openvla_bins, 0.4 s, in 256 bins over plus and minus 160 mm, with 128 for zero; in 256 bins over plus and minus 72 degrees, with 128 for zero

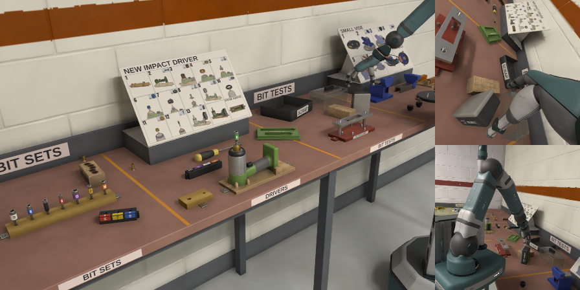R 663 -283 1932, 4 78 63, -100 2 4, 95, tips 15 -8 124, 21 102 125, 4 102 125. Base. Camera 690, -4 -92 -40

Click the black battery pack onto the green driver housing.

130 133 129 128 127 128 255 128 128 128 128 128 128 128 128 128 128 128 128
